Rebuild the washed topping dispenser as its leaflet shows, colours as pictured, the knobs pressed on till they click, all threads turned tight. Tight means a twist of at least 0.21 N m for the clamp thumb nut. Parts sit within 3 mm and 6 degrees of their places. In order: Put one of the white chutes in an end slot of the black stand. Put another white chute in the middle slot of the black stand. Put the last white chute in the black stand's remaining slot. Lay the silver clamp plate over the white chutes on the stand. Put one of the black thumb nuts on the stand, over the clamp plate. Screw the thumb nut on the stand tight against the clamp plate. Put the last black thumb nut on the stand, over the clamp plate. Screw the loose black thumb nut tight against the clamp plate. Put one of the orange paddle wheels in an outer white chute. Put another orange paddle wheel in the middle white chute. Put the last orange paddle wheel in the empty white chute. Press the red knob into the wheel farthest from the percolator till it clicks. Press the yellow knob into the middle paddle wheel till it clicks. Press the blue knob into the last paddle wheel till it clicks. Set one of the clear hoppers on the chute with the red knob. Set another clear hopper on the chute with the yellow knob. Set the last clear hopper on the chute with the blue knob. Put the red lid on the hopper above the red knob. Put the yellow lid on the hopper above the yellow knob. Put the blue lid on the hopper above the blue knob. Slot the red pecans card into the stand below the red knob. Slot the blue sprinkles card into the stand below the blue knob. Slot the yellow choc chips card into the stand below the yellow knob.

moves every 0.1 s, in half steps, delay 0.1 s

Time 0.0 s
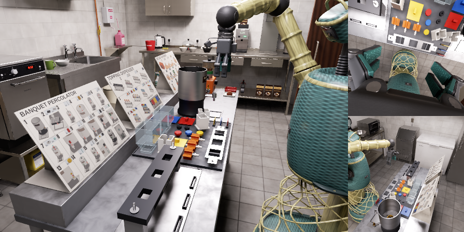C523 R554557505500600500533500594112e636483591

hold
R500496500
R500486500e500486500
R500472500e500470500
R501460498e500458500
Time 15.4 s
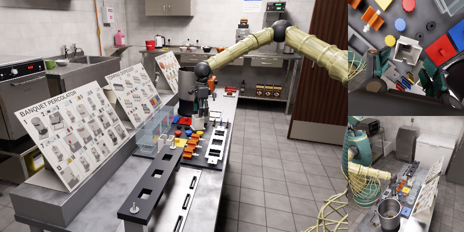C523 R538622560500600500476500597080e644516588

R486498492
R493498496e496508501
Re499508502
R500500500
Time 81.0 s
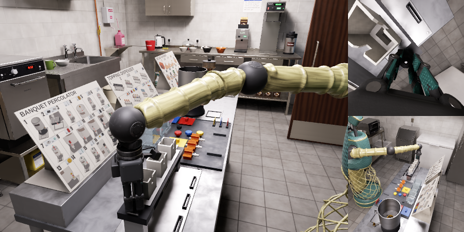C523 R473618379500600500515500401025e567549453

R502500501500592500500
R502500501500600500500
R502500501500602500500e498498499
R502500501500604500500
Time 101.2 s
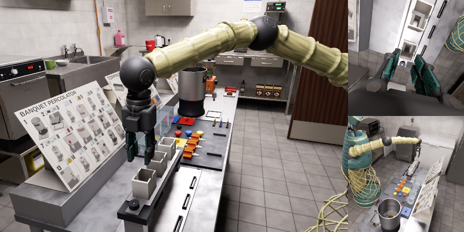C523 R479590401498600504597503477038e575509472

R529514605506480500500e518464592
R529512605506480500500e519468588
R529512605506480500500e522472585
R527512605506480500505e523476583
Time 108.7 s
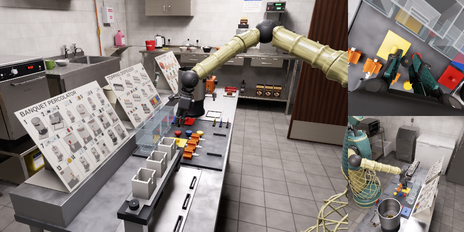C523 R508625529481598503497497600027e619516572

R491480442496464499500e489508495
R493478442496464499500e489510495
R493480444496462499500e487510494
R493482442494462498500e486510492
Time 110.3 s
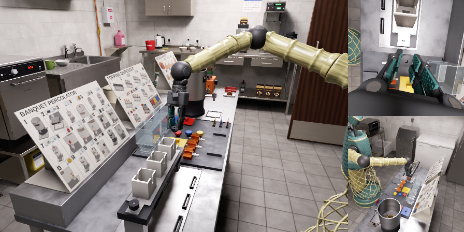C523 R502607480491596473409503541027e604524562

R493492448493468504500e479522486
R496498455495472505500e481518486
R495502464496478505500
R497506472497484503500
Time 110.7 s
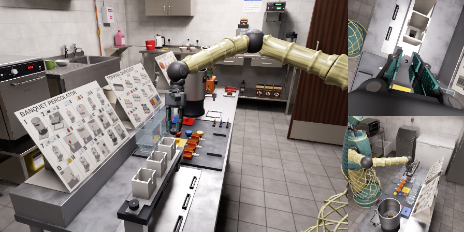C523 R501607471494594468402501520027e600528559

R498508483498490501500
R498508491
R501506498
hold
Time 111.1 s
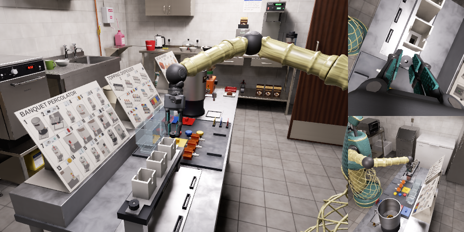C523 R500608468495594466401501516027e598529558

R501500498
hold
R500500500500498500500
hold
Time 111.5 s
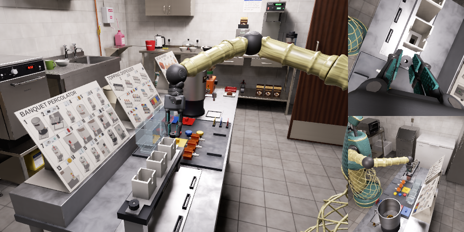C523 R500608468495594466401501516027e598529557

hold
hold
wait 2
R499510502
R501518504
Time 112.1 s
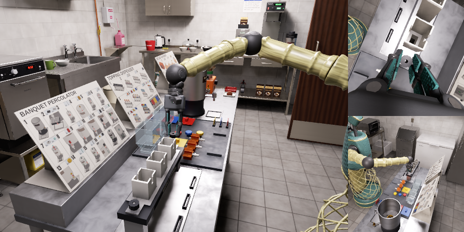C523 R501609468495594466401500515027e598530558

R501520504
R499516502
R500512500
R501512498
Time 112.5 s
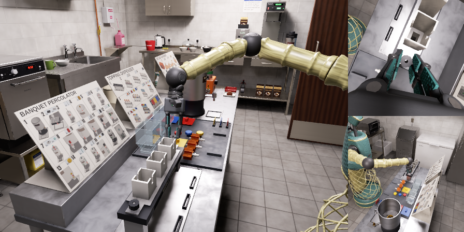C523 R501613469495594466401501515027e598531558

R501512498
R501512498
R500506500e501512504
Re503508505
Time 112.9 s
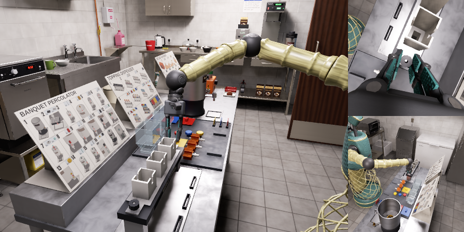C523 R501615469495594466401501515027e598533558

hold
hold
R501510498
R501518498500500500510
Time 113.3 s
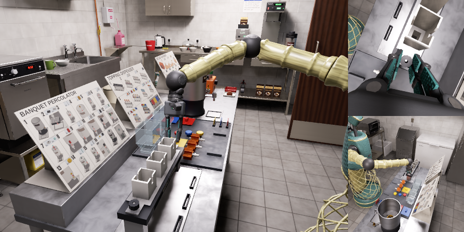C523 R500615469495594466401500515027e598533558

R500514500500500500508
hold
hold
R501500498502500501500
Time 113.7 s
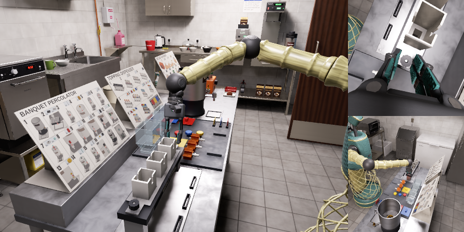C523 R501618469495594466401500515035e597534558

R501502498511500499500
R499502496519500497500
R500500492526500495500
R500498492531500494500
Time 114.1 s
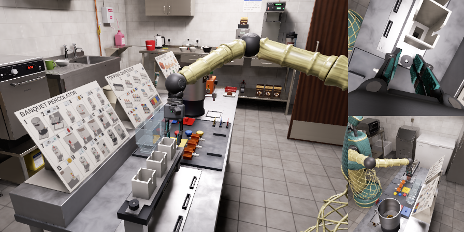C523 R500618468497597478401501515035e594529552

R500500494530500496500e472466445
R499500496528500497500
R499500498521500498500
R499498498513498497500
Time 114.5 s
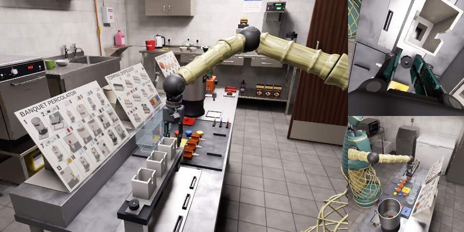C523 R500618468500600497401500515035e589522541

R501500498507484498500
R500500500502464499500
R500500500500442500500e498518508
R501500498500428500500
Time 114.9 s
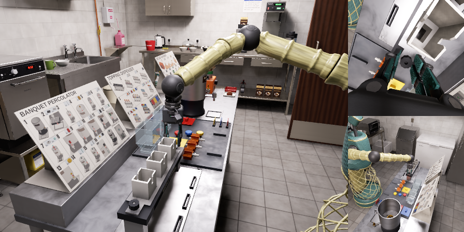C523 R500618468501600500401501490035e588523540

R501500498500436500500e499520510
R500498500500452500500
R500500500500474500500
R500500500
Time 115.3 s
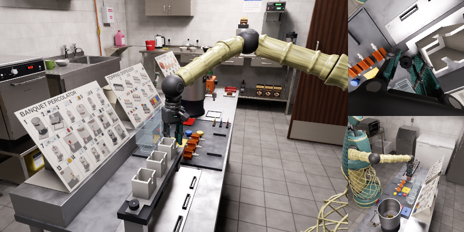C523 R500618467501600500410501456035e588526542

hold
R500500500499500502481
hold
hold
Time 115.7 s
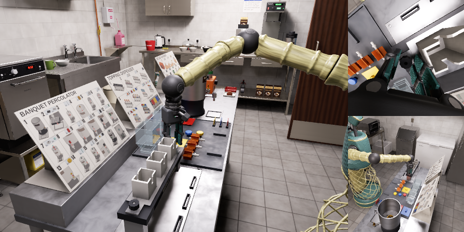C523 R500618467500600500411500454035e588526542

hold
hold
hold
R502498499501504498500
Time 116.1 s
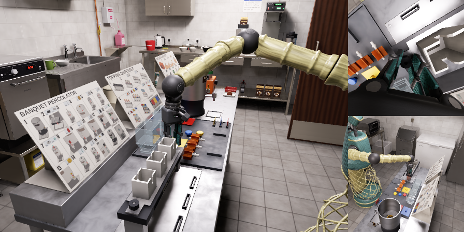C523 R500618468500600500411500454025e588526542

R502498499501522498500
R502498499500544500500
R502498499500572500500e500484492
R502498499501594498500
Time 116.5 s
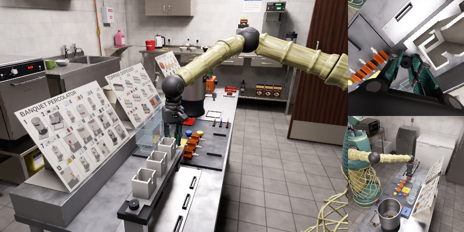C523 R500618468500600500401500484025e588523541

R502498499501602498500e500476485
R502498499501604498500e500476485
R502498499501606498500e500474484
R502498499501606498500
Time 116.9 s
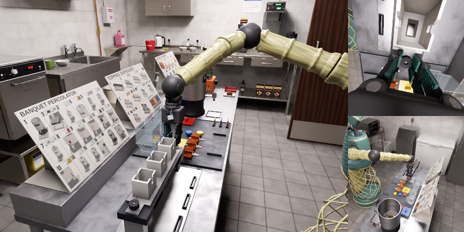C523 R500619468500600500418500557025e588518538

R502498499501604498500e499470479
R502498499501604498500e499472479
R502498499501606498500
R502498499501606498500e500468471
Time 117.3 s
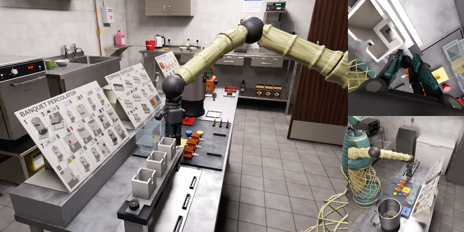C523 R500619468500600500482500598025e588511533

R503498497501604498500e499470473
R503498497501604498500
R503498497501604498500e499466465
R501498496501606498500
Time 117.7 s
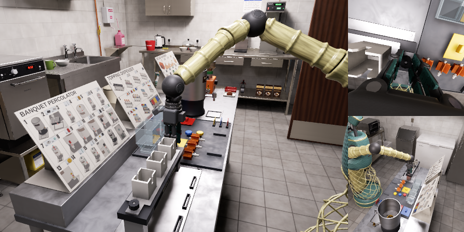C523 R500619468500600500556500583025e589504526

R503498497501604498500e500466461
R501498496501604498500
R501498496501604498500e500466454
R501498496502600499500
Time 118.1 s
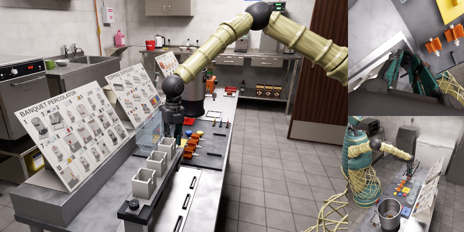C523 R500619468500600500596500529025e589498520

R501496496502582499500e501472457
R501496496501560498500
R501496496500532500500
R501496496500510500500
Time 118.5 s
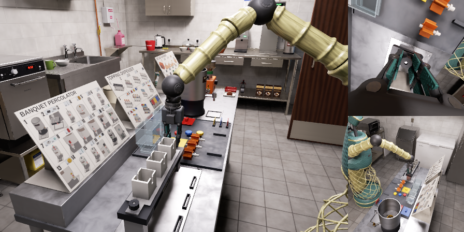C523 R500619468500600500597500474025e589492511

hold
hold
R501496496500500500510
hold
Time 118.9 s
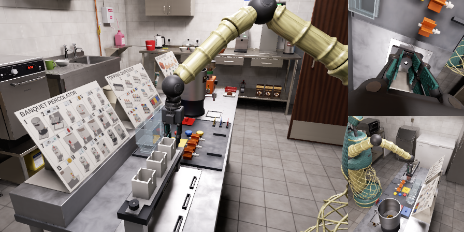C523 R500618468500600500596500473030e589492510

hold
hold
R499502502500486500500
R500500500500466500500
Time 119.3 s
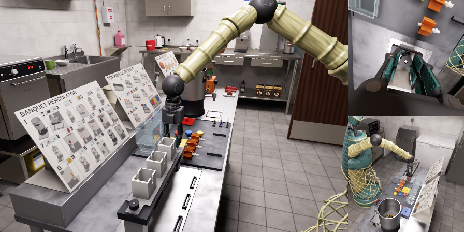C523 R500618467500600500597500477035e589492511

R501500498500440500500e499524535
R500500500500414500500
R501500502498398499500e496538551
R500498500498394499500e498538551
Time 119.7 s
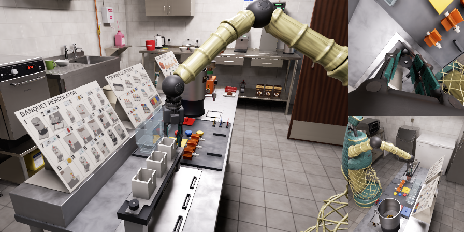C523 R500618467500600500594500535035e589498519

R500500500500392500500
R500500500500392500500e498538539
R500500500500392500500e499540541
R500502500500394500500
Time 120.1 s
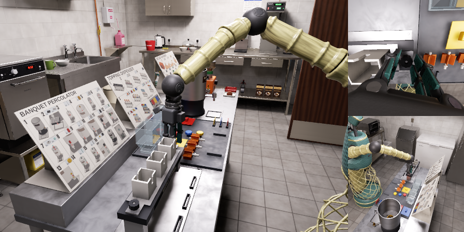C523 R500618467501600500540499592035e588506528

R500500500500394500500e500536531
R501500496500394500500
R500500500498392499500e500536529
R502500501498392499500
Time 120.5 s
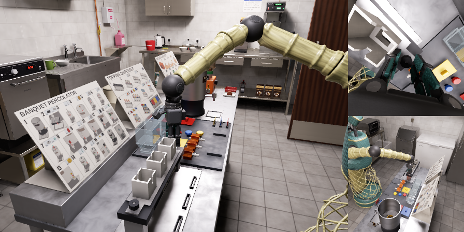C523 R500618467501600501472500596035e588511533

R500500500500394500500e500532523
R501500498500394500500
R501500498500394500500e501532521
R500500500500392500500
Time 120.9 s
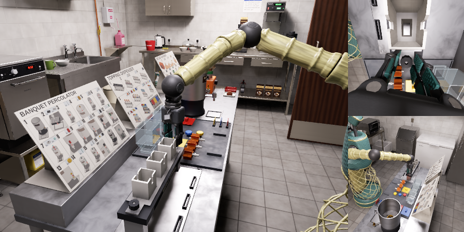C523 R500618467501600500407501538035e588520539

R500500500498392499500e500528516
R500500500498394499500
R500500500499394502500e500526515
R500500500499392502500
